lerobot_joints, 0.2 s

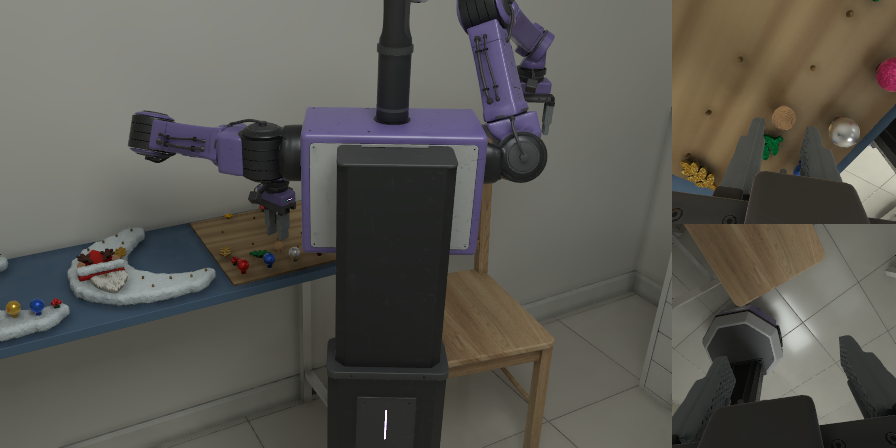R joints 160 -17 -29 108 47 -76 -14, 451 -349 343, 0 0 -100, 0 -100 0, 94. L joints 88 67 67 120 -80 -82 38, 409 261 68, 0 0 -100, -66 -75 0, 34. Torso joints 762. Base. Camera -1256 80 927, 89 2 -45, 2 -100 1
{"right_j1.pos": 160.5, "right_j2.pos": -16.6, "right_j3.pos": -28.5, "right_j4.pos": 108.0, "right_j5.pos": 47.3, "right_j6.pos": -75.5, "right_j7.pos": -14.4, "right_grip.pos": 100, "left_j1.pos": 88.4, "left_j2.pos": 66.7, "left_j3.pos": 67.0, "left_j4.pos": 119.7, "left_j5.pos": -79.6, "left_j6.pos": -81.8, "left_j7.pos": 37.9, "left_grip.pos": 36, "t1.pos": 762.1, "forward.pos": 0.0, "left.pos": 0.0, "turn_left.pos": 0.0}

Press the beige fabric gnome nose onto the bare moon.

{"right_j1.pos": 160.5, "right_j2.pos": -16.5, "right_j3.pos": -28.5, "right_j4.pos": 107.9, "right_j5.pos": 47.3, "right_j6.pos": -75.7, "right_j7.pos": -14.3, "right_grip.pos": 100, "left_j1.pos": 87.5, "left_j2.pos": 66.4, "left_j3.pos": 67.9, "left_j4.pos": 119.4, "left_j5.pos": -80.0, "left_j6.pos": -81.6, "left_j7.pos": 37.9, "left_grip.pos": 36, "t1.pos": 761.4, "forward.pos": 0.0, "left.pos": 0.0, "turn_left.pos": 0.0}
